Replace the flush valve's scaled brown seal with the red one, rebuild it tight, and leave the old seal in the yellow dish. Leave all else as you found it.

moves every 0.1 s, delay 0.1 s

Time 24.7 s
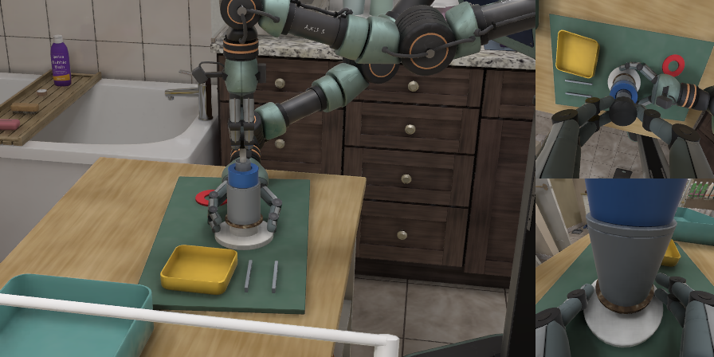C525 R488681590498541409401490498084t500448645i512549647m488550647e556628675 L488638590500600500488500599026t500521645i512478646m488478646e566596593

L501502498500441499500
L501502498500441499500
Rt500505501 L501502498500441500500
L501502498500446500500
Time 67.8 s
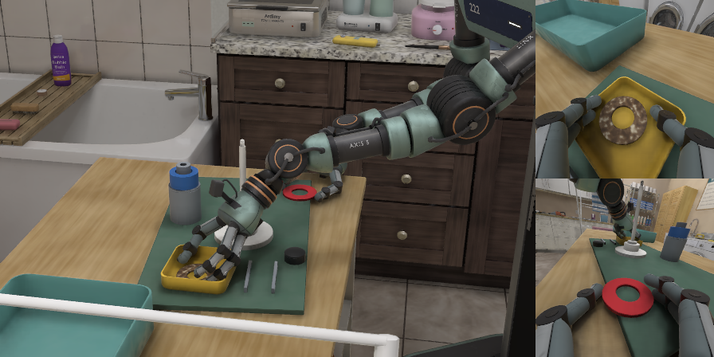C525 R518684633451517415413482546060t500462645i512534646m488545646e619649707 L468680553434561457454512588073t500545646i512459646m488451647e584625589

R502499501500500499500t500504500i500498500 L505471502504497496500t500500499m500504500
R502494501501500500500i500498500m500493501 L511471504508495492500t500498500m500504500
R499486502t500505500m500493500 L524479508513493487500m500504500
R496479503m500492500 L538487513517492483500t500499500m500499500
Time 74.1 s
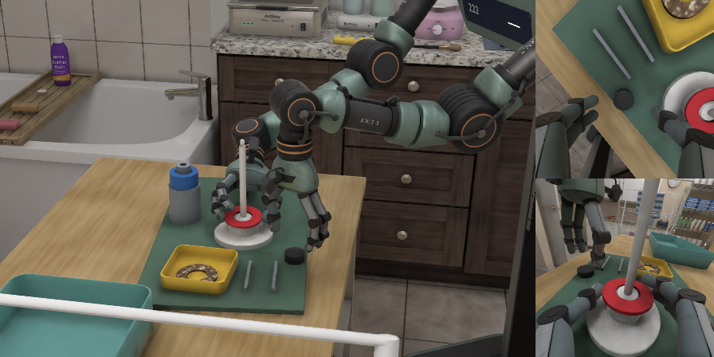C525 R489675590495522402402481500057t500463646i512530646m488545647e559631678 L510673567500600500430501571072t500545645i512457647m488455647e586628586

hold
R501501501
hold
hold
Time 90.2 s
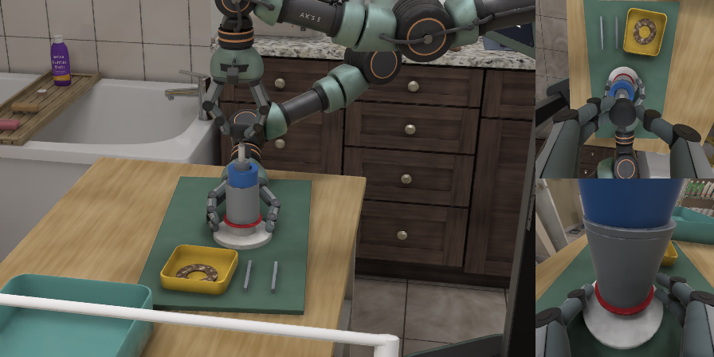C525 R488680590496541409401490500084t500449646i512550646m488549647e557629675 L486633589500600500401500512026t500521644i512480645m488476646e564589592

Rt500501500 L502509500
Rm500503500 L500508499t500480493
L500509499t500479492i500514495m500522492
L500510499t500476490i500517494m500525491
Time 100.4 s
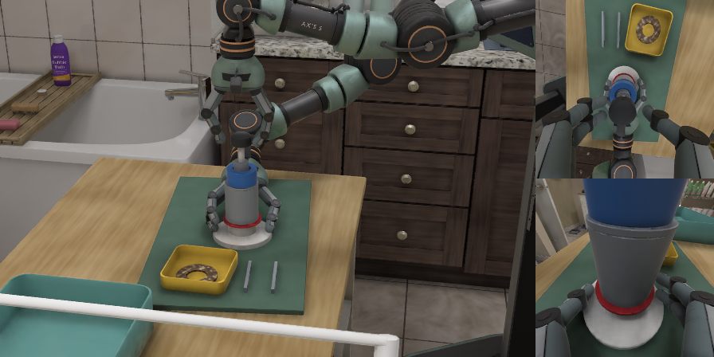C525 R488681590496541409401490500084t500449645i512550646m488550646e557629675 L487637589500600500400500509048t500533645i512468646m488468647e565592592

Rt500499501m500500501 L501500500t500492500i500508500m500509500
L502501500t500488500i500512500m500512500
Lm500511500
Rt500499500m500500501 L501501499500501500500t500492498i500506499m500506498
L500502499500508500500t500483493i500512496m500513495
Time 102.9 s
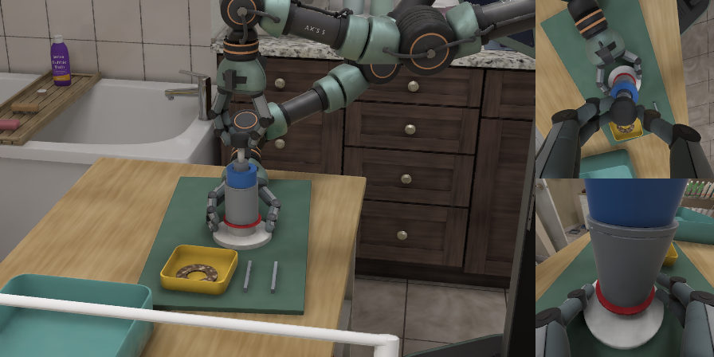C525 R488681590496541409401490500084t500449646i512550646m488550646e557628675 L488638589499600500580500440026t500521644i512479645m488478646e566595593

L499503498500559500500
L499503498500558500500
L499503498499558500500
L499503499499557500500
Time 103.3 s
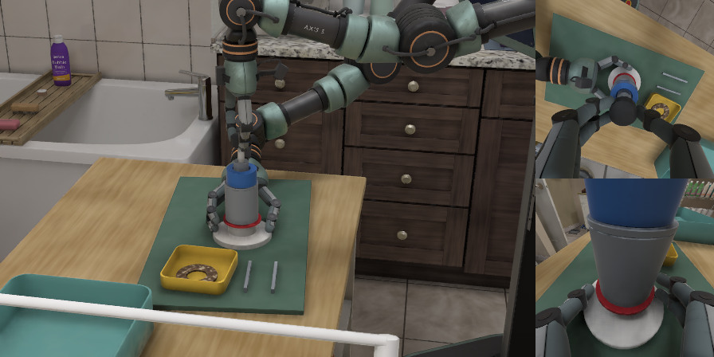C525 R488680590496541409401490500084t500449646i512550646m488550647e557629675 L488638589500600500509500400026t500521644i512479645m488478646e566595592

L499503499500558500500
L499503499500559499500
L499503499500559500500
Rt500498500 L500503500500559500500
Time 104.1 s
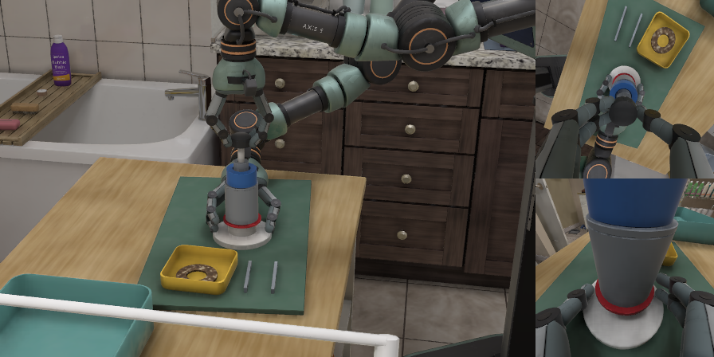C525 R487680590496541409401490500084t500449645i512550646m488550647e557629675 L487638589500600500402500479026t500521644i512479645m488478646e565593592

hold
hold
L501502499t500478491i500517494m500519494
L501501499t500492498i500506499m500507499
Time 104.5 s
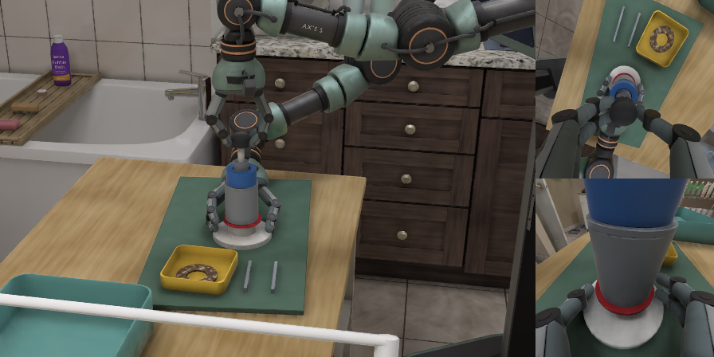C525 R487680590495541409401490500084t500449645i512550646m488550647e557629675 L487638589500600500402500480026t500521644i512479645m488478646e565593592

L500500499t500501500i500499500m500499500
Lt500502500i500498500m500498500
L500500499t500503500i500497500m500497500
Rt500499500 L500500499500498500500t500504500i500496500m500497500
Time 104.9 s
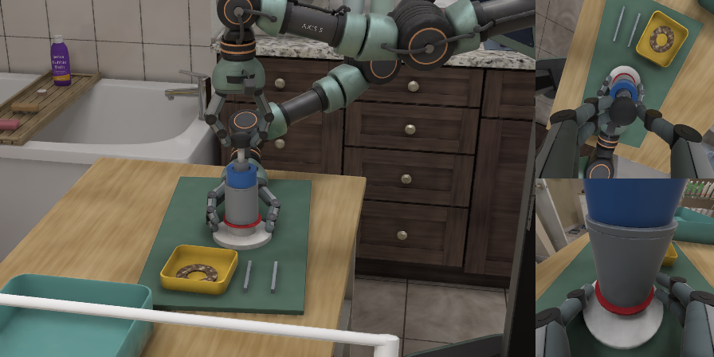C525 R487681590496541409401490500084t500449645i512550646m488550646e557629675 L487638589500600500402500480031t500524645i512477646m488475646e565593592

L501499499500493500500t500508500i500492500m500493500
L501499499500485500500i500492500m500492500
L501499499500468500500i500495500m500495500
L501498499500452500500t500503500
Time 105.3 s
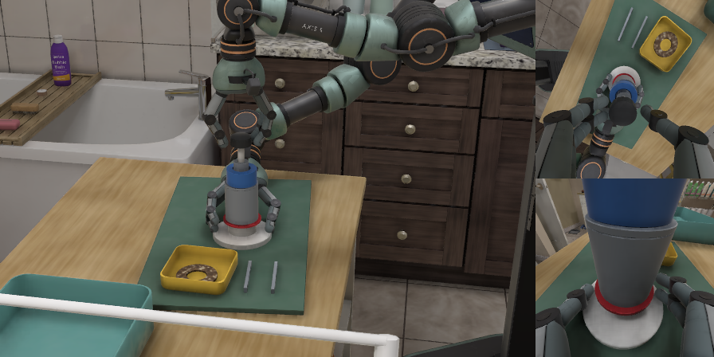C525 R487681590496541409401490500084t500448645i512550646m488550646e557629675 L487637589500600500406500465045t500531645i512469646m488468646e565593592

L501498499500443500500
Rt500500501 L501500499500442500500t500501501
Rm500500501 L502500499500442500500
L502500499500442500500m500501500
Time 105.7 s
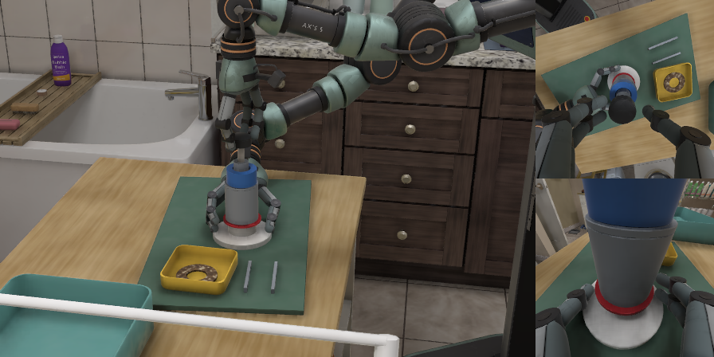C525 R487681590496541409401490500084t500449646i512550646m488550646e557629675 L487637589500600500461500408048t500533645i512468646m488467646e565593592

L502500500500442500500
L501500500500442500500
L501500500500443500500
L501500500500443500500
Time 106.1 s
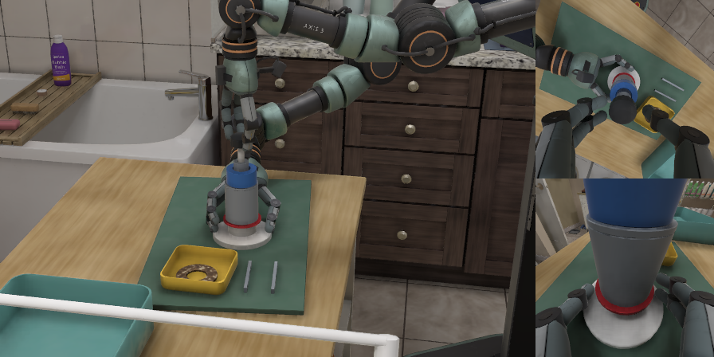C525 R487680590496541409401490500084t500449646i512550646m488550647e557629675 L488637589500600500542500409048t500533646i512468646m488468646e566594592

L501500500500442500500
Rt500500499m500499500 L501500500500442500500
L501500500500442500500
L501500501500441500500
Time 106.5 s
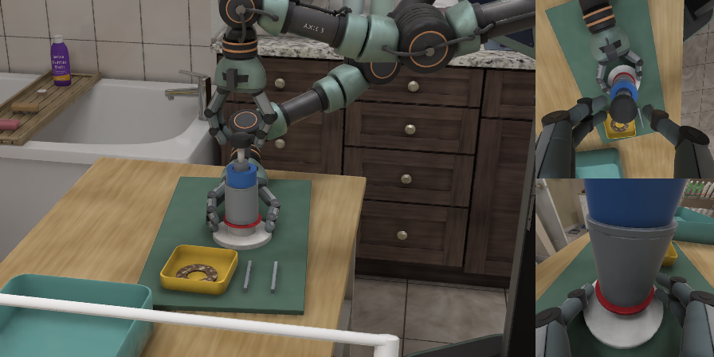C525 R487680590496541409401490500084t500449645i512550646m488550647e557629675 L488637589500600500595500470048t500533646i512468646m488468646e566594593

L501500501500442500500
L500500501500442500500
Rt500500501 L500500500500442500500
L500499500500442500500
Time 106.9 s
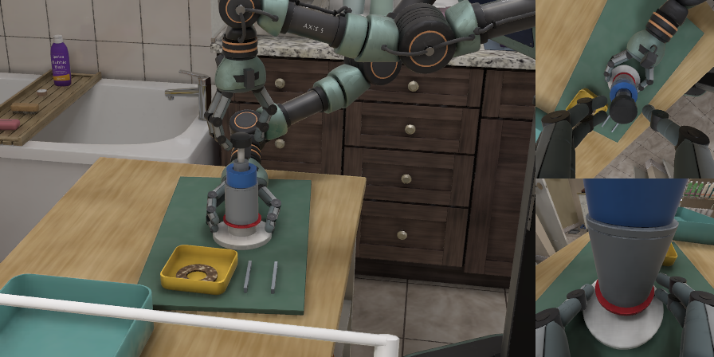C525 R487681590495541409401489500084t500449645i512550646m488550647e557629675 L488637589501600500586500552048t500533646i512468646m488468646e566594593

L500499500500443500500
Rm500500499 L499500500500443500500
L499500499500442500500
L500500499500442500500
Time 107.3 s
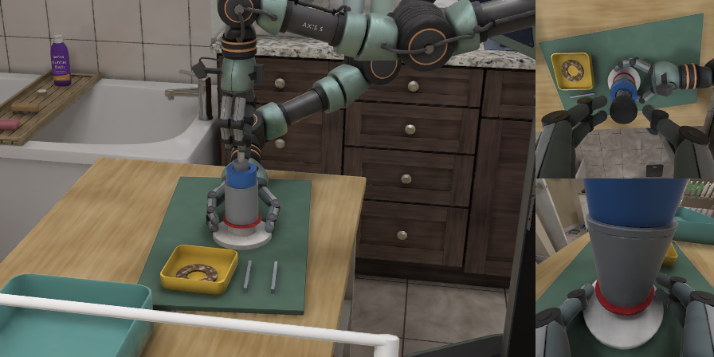C525 R487681590496541409401490500084t500449645i512550646m488550646e557629675 L487637590501600500519500598048t500533646i512468646m488468646e565594593

L500500499500443501500
L500500499500442500500
Rm500499501 L500500499500442500500
L499500499500442500500
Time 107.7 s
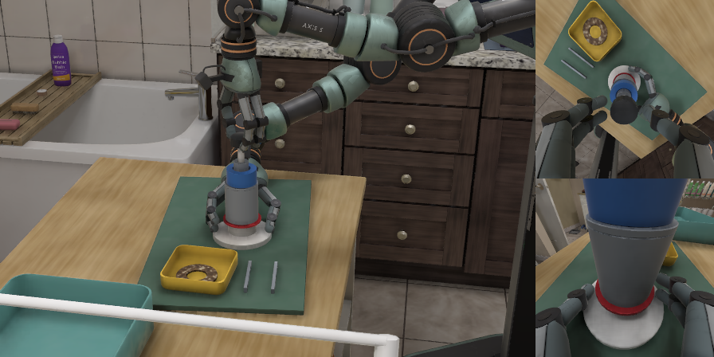C525 R488681590496541409401490500084t500449646i512550646m488550646e557629675 L487637589500600500440500580048t500533646i512468646m488468646e565594592

L500501499500442500500
L500499499500446500500
L501500499500466500500
hold
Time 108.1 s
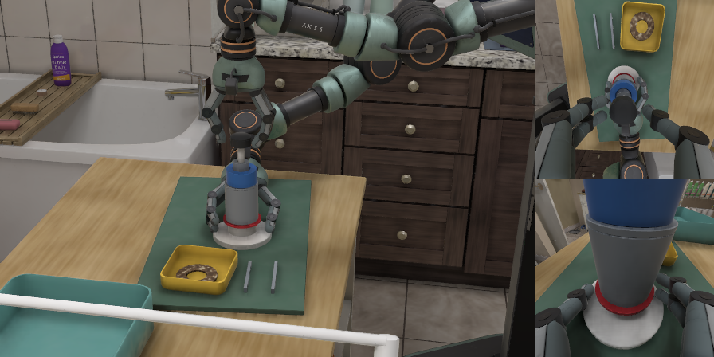C525 R487681590496541409401490500084t500449646i512550646m488550646e557629675 L487637589500600500401500514048t500533646i512468646m488468646e565593592

hold
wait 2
Lt500496500i500503500m500504500
Lt500488500i500511500m500512500
Lt500488500
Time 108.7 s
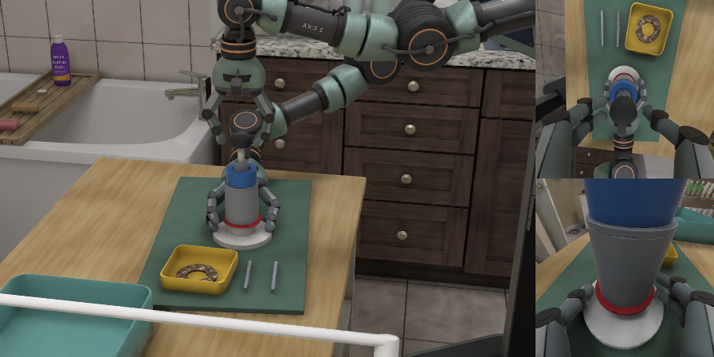C525 R487681590496541409401490500084t500449646i512550646m488550646e557629675 L487637589500600500400500510047t500532646i512469646m488469646e565593592

Rm500499501 L500501499500501500500t500496499i500502500m500502500
L500503500500508500500t500487495i500509498m500509497
L501505500500518500500t500476489i500518494m500519493
L501504500500535500500t500470485i500524491m500525490
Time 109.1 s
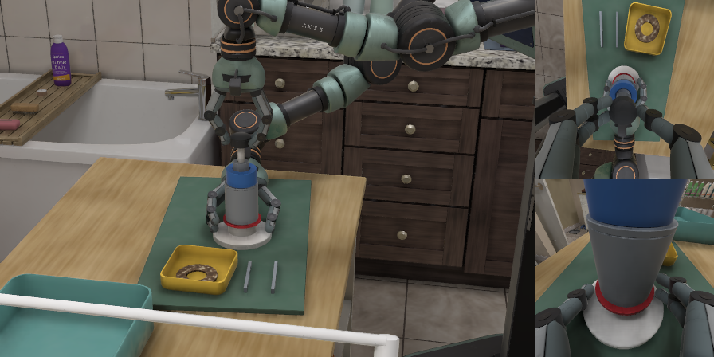C525 R487680590496541409401490500084t500449646i512550646m488550647e557629675 L487637589500600500401500514031t500523645i512476646m488476646e565593592

Rm500499500 L501503500500549499500t500471486m500523491
L501503500500556499500t500471486i500523491m500523491
L502503500500558500500
L502503499500558500500
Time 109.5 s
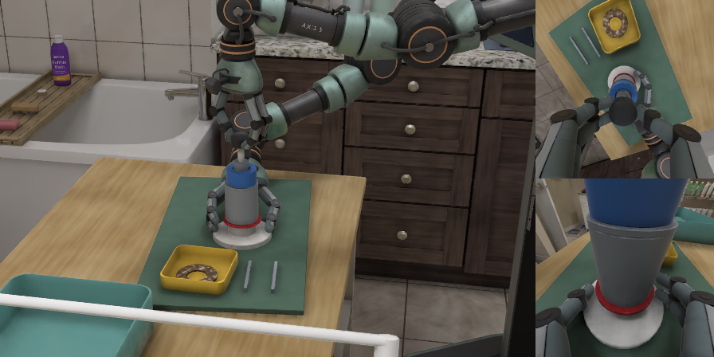C525 R487680590495541409401490500084t500449646i512550646m488550647e557629675 L487638590500600500428500569027t500521644i512478645m488478645e565593592

L502502499500557500500
Rt500499500 L502502499500557500500
L502503499500558500500
Rm500499500 L502503498500559499500
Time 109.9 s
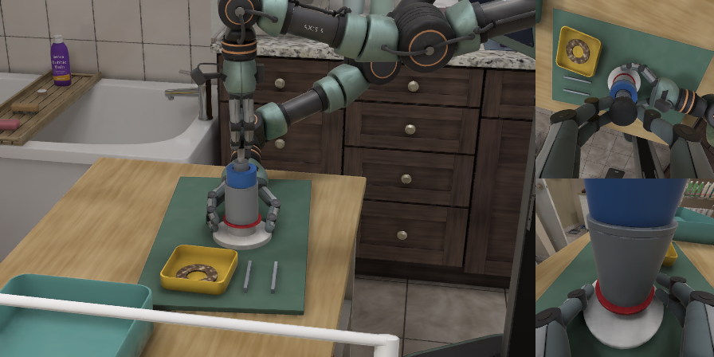C525 R487680590496541409401490500084t500449646i512550646m488550647e557629675 L487638590500600500502500600027t500521644i512478645m488478645e566594593

L502502498500558499500
L502502498500558500500
L501503497500558500500
L501503497500558499500
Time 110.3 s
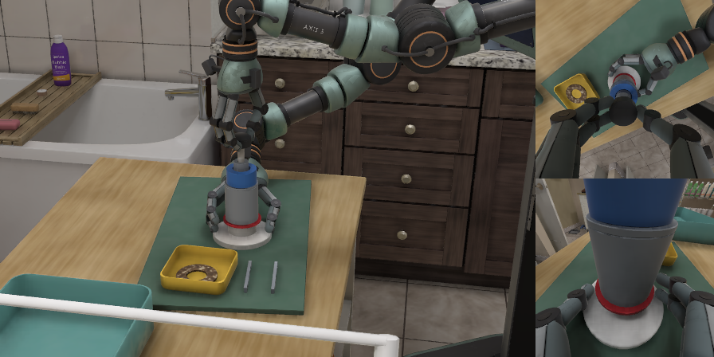C525 R487681590495541409401490500084t500449645i512550646m488550647e557629675 L488638590500600500576500565027t500521644i512478645m488478645e566595593

L501502497500558499500
L501503497500558500500
L500503497500557500500
L500502497500558499500
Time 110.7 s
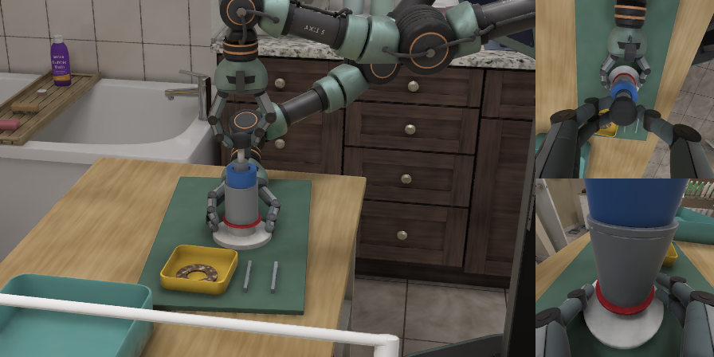C525 R487680590496541409401490500084t500449645i512550646m488550647e557629675 L488638589500600500599500487027t500521644i512478645m488478645e566596593

L500502497500557499500
L500503498500558500500
Rm500498500 L499503498500557500500
L499502498500557500500
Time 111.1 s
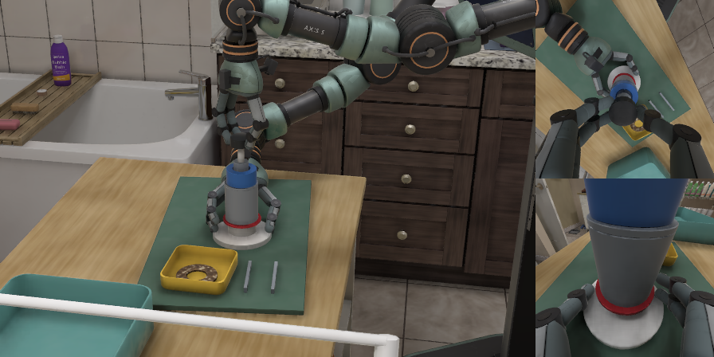C525 R487681590496541409401490500084t500449645i512550646m488550647e557629675 L488638589500600500557500418027t500521644i512478645m488478645e566595593

L499502498500558500500
L499503499500559500500
L499503499499558500500
L499502499499558500500
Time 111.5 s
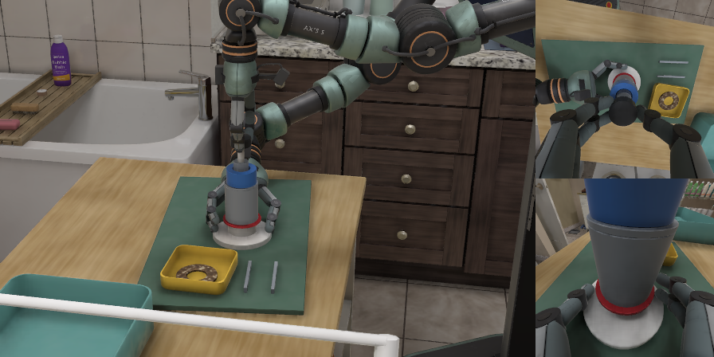C525 R487681590496541409401490500084t500449645i512550646m488550646e557629675 L487638589500600500478500402027t500521644i512478645m488478645e566594592

L500502500500558499500
L500503500500557499500
L500503500500554500500
L500502500500534500500
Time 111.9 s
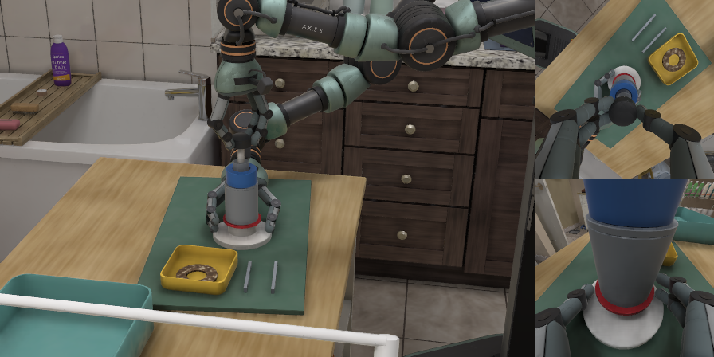C525 R487681590496541409401490500084t500449645i512550646m488550646e557629675 L487638589500600500413500451027t500521644i512478645m488478645e565593592

L501502500500514500500
hold
hold
Lt500478491i500518494m500518494
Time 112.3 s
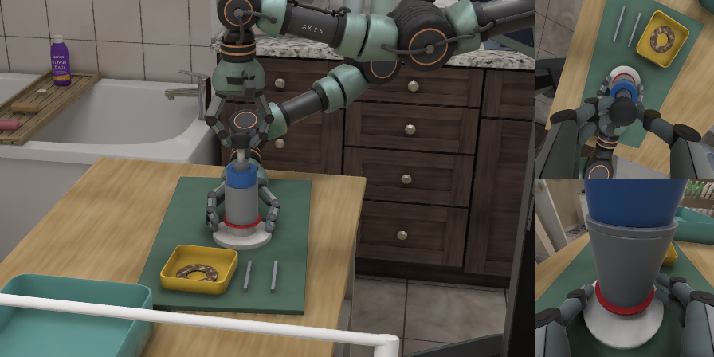C525 R487681590496541409401490500084t500449645i512550646m488550646e557629675 L487638589500600500402500480027t500521644i512478645m488478645e565593592

L501501499t500492498i500506499m500506499
L501500499t500501500i500499500m500499500
L500500499t500502500i500498500m500498500
L500500499t500503500i500497500m500497500
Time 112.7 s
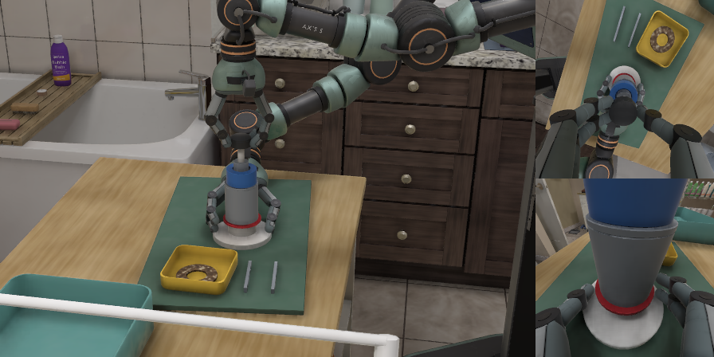C525 R487681590496541409401490500084t500449645i512550646m488550646e557629675 L487638589500600500402500480030t500523644i512476646m488477646e565593592

L501499499500498500500t500503500i500497500m500496500
L501499499500493500500t500507500i500493500m500493500
L501499500500485500500t500507501
L501498499500467500500m500496501
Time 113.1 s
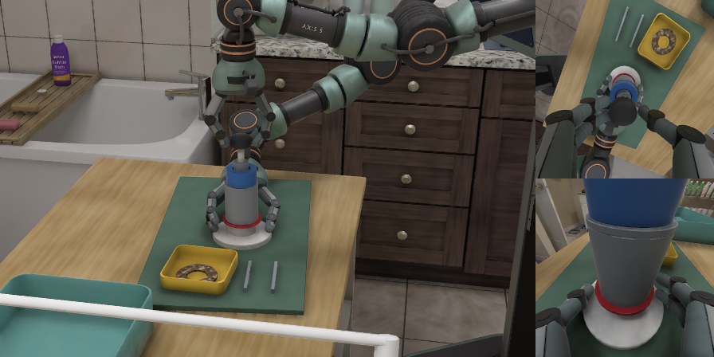C525 R487681590496541409401490500084t500449645i512550646m488550646e557629675 L487638589500600500404500473040t500528645i512471646m488471646e565593592

L501498499500450500500t500503501i500498501
L501499499500441500500
Rt500500501 L501500499500440500500t500501500
Rm500499501 L502500499500439500500
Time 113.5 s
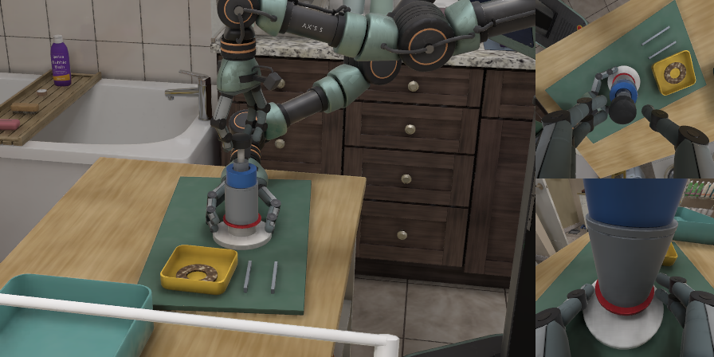C525 R487681590496541409401490500084t500449645i512550646m488550646e557629675 L487637589500600500445500417047t500532646i512468647m488468647e565593592

L502500499500439500500
L501500500500440500500
L501500500500440500500
L501500500500440500500
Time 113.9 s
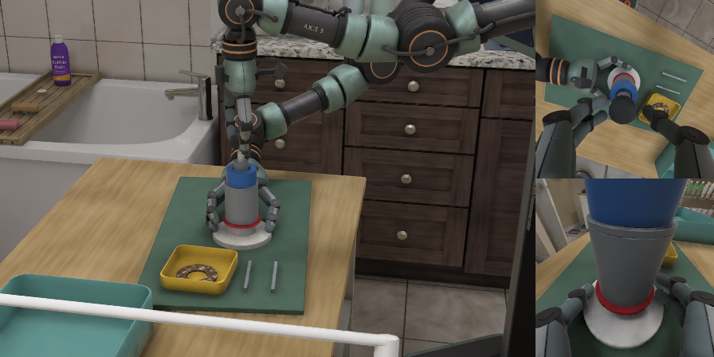C525 R487680590496541409401490500084t500449646i512550646m488550647e557629675 L487637589500600500528500404048t500533645i512468647m488468647e566594592

L502500500500440500500
Rt500500499 L501499500500439500500
L501500500500439500500
L501500500500439500500
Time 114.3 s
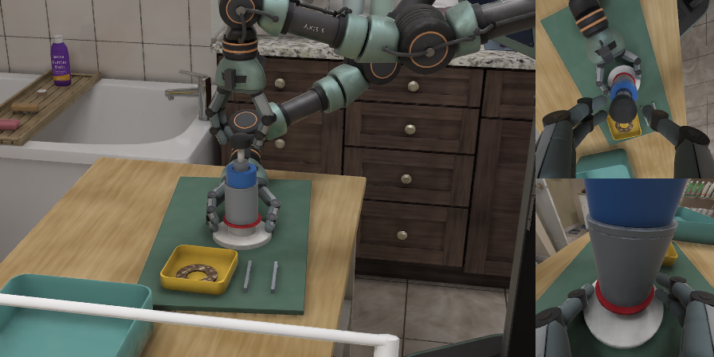C525 R487680590496541409401490500084t500449646i512550646m488550647e557629675 L488637589500600500592500461048t500533645i512468647m488468647e566595593

Rm500498500 L501500501500440500500
L500500501500442500500
L500500501500443500500
Rt500500501m500499500 L500500500500441500500
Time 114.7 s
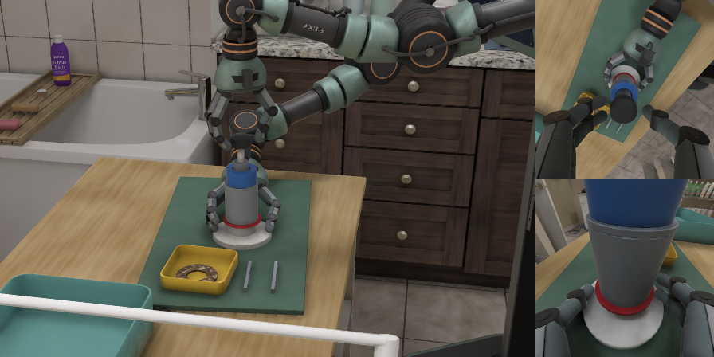C525 R487681590495541409401489500084t500449645i512550646m488550647e557629675 L488637589500600500590500544048t500533645i512468647m488468647e566595593

L500500500500440500500
L499499500500440500500
L499499500500442500500
L500500499500463500500
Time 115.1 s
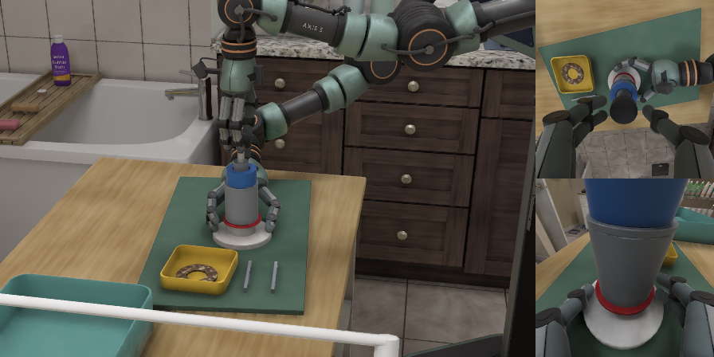C525 R487681590495541409401490500084t500449645i512550646m488550647e557629675 L487637590500600500526500597048t500533645i512468647m488468647e565594593

L501501499500484500500
hold
hold
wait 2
L501499500
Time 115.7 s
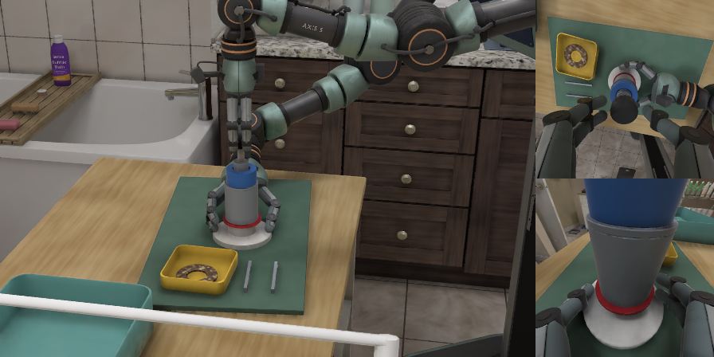C525 R487681590496541409401490500084t500449646i512550646m488550647e557629675 L487637590500600500502500600048t500533645i512468647m488468647e565594593

L502498501
L504498501
hold
hold
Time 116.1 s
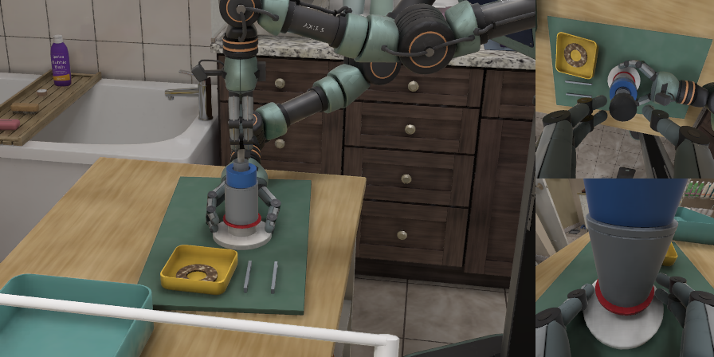C525 R487681590496541409401490500084t500449646i512550646m488550647e557629675 L488637590500600500502500600048t500533645i512468647m488468647e566595593

hold
L499501499t500495500i500506500m500505500
L498502499500500501500t500488500i500513500m500512500
Lt500494500i500505500m500505500
L500501499500501500500t500491498i500507498m500507498
